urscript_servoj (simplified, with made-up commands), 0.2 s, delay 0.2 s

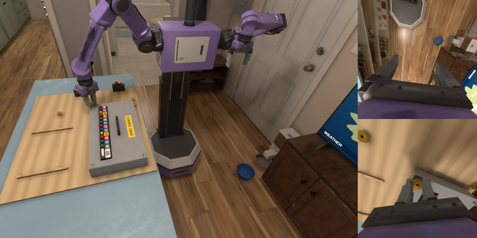R joints 150 23 -63 122 44 -35 -122, 208 -570 910, 0 0 -100, -57 82 0, 26. L joints 148 65 67 137 -14 -116 107, 300 196 1135, 0 0 -100, 0 100 0, 94. Torso joints 765. Base. Camera 1115 -429 1562, -70 28 -66, 30 95 9
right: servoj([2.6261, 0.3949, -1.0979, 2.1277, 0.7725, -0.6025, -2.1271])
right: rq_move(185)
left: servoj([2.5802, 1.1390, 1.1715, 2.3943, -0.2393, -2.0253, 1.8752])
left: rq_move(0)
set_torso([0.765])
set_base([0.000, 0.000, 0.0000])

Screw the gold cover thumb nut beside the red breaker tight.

right: servoj([2.4504, 0.3099, -1.1123, 2.1280, 1.1057, -0.7345, -1.2106])
right: rq_move(255)
left: servoj([2.5800, 1.1359, 1.1718, 2.3902, -0.2371, -2.0260, 1.8742])
set_torso([0.764])
